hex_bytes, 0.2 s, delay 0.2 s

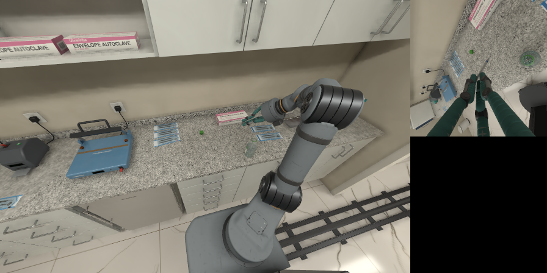R 223 495 584, -52 76 39, 85 42 32, 10. Camera 793, 0 72 69, 100 0 0

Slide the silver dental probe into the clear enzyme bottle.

8308AB73D7BF7B8AF4F0F
